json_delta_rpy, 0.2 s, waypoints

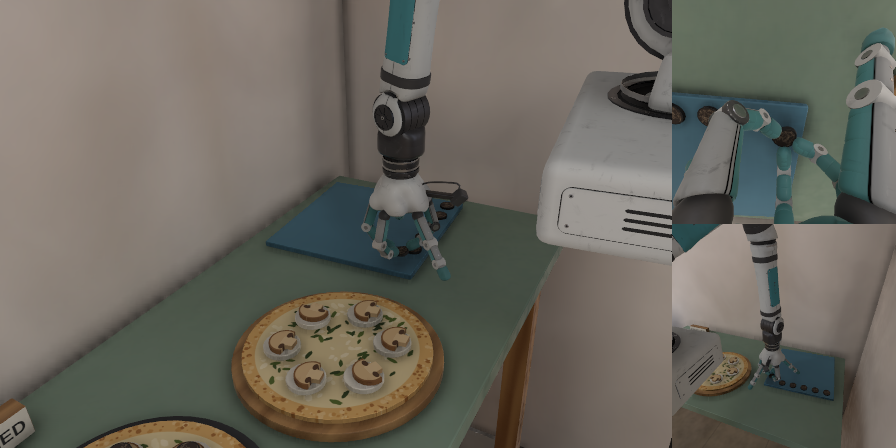R 428 -147 36, 0 0 -100, 76 64 0, 21, tips 0 -19 132, 110 -36 132, 11 15 132, -11 15 132, -110 -36 132. Base. Camera 107 694 574, 41 -78 -47, -89 -44 -5

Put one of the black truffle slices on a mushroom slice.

{"arm": {"position": {"x": 0.1, "y": 0.2, "z": 0.2}, "grip": 0.12, "thumb": {"thumb_x": 0.0, "thumb_y": 0.9, "thumb_z": -0.5}, "index": {"index_x": 0.2, "index_y": -0.1, "index_z": -0.1}, "middle": {"middle_x": -0.4, "middle_y": -0.3, "middle_z": 0.2}, "ring": {"ring_x": 0.3, "ring_y": -0.1, "ring_z": 0.2}, "little": {"little_x": -0.1, "little_y": -0.1, "little_z": 0.2}}}
